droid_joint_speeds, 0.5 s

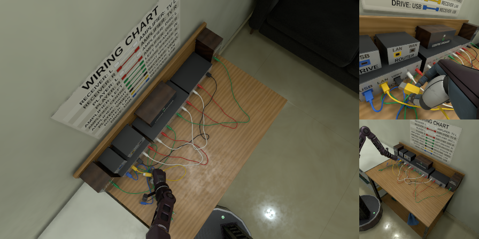R joints 135 19 126 122 -11 -29 -96, 331 -547 132, 48 -12 -87, -24 -97 0, 5, tips 14 27 104, 13 51 106, 6 38 53, -8 36 48, -18 35 43. Torso joints 561. Base. Camera 187 -525 1240, -3 -24 -97, -99 14 0

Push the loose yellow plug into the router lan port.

[-0.38, -0.13, -0.04, -0.52, 0.50, 0.77, 0.37, 1.00, 0.000, -0.001, 0.001, 0.000, 0.000, 0.000, 0.000, 0.000, 0.000, 0.000, 0.000, 0.000, 0.000, 0.000, 0.000, 0.000, 0.000, 0.000, 0.000]
